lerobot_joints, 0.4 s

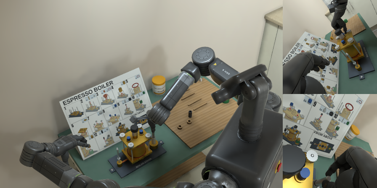R joints 95 27 -109 111 58 -99 133, 457 -142 133, 0 -2 -100, 68 -74 2, 0, tips 15 37 124, 16 59 125, 6 45 64, -10 42 58, -22 41 52. L joints 78 22 -45 31 104 -98 -88, 596 194 208, -3 -28 -96, 10 95 -28, 96, tips 15 12 123, 21 -106 124, 4 -106 125, -13 -107 122, -28 -104 102. Torso joints 293. Base. Camera -147 727 1281, 45 -60 -66, -83 -56 -6
{"right_j1.pos": 95.1, "right_j2.pos": 27.4, "right_j3.pos": -109.1, "right_j4.pos": 111.0, "right_j5.pos": 58.2, "right_j6.pos": -98.9, "right_j7.pos": 133.3, "right_grip.pos": 0, "right_thumb_x.pos": 15.3, "right_thumb_y.pos": 37.1, "right_thumb_z.pos": 124.4, "right_index_x.pos": 15.9, "right_index_y.pos": 59.2, "right_index_z.pos": 125.4, "right_middle_x.pos": 6.3, "right_middle_y.pos": 44.9, "right_middle_z.pos": 64.2, "right_ring_x.pos": -9.7, "right_ring_y.pos": 41.7, "right_ring_z.pos": 57.8, "right_little_x.pos": -21.8, "right_little_y.pos": 41.5, "right_little_z.pos": 52.0, "left_j1.pos": 77.6, "left_j2.pos": 22.4, "left_j3.pos": -45.4, "left_j4.pos": 30.8, "left_j5.pos": 103.5, "left_j6.pos": -98.1, "left_j7.pos": -88.0, "left_grip.pos": 100, "left_thumb_x.pos": 15.0, "left_thumb_y.pos": 12.0, "left_thumb_z.pos": 123.1, "left_index_x.pos": 21.1, "left_index_y.pos": -105.7, "left_index_z.pos": 124.2, "left_middle_x.pos": 4.0, "left_middle_y.pos": -106.2, "left_middle_z.pos": 125.3, "left_ring_x.pos": -12.5, "left_ring_y.pos": -106.9, "left_ring_z.pos": 121.5, "left_little_x.pos": -28.1, "left_little_y.pos": -104.4, "left_little_z.pos": 102.2, "t1.pos": 292.5, "forward.pos": 0.0, "left.pos": 0.0, "turn_left.pos": 0.0}

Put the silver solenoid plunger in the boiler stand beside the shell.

{"right_j1.pos": 91.9, "right_j2.pos": 26.7, "right_j3.pos": -110.5, "right_j4.pos": 109.6, "right_j5.pos": 55.1, "right_j6.pos": -97.4, "right_j7.pos": 134.4, "right_grip.pos": 0, "right_thumb_x.pos": 16.0, "right_thumb_y.pos": 44.0, "right_thumb_z.pos": 122.4, "right_index_x.pos": 16.8, "right_index_y.pos": 52.5, "right_index_z.pos": 123.4, "right_middle_x.pos": 6.3, "right_middle_y.pos": 44.8, "right_middle_z.pos": 64.1, "right_ring_x.pos": -9.8, "right_ring_y.pos": 41.5, "right_ring_z.pos": 58.1, "right_little_x.pos": -21.3, "right_little_y.pos": 40.7, "right_little_z.pos": 52.5, "left_j1.pos": 77.6, "left_j2.pos": 22.4, "left_j3.pos": -45.4, "left_j4.pos": 30.8, "left_j5.pos": 103.5, "left_j6.pos": -98.1, "left_j7.pos": -88.0, "left_grip.pos": 100, "left_thumb_x.pos": 15.0, "left_thumb_y.pos": 12.0, "left_thumb_z.pos": 123.1, "left_index_x.pos": 21.1, "left_index_y.pos": -105.7, "left_index_z.pos": 124.2, "left_middle_x.pos": 4.0, "left_middle_y.pos": -106.2, "left_middle_z.pos": 125.3, "left_ring_x.pos": -12.5, "left_ring_y.pos": -106.9, "left_ring_z.pos": 121.5, "left_little_x.pos": -28.1, "left_little_y.pos": -104.4, "left_little_z.pos": 102.2, "t1.pos": 292.5, "forward.pos": 0.0, "left.pos": 0.0, "turn_left.pos": 0.0}
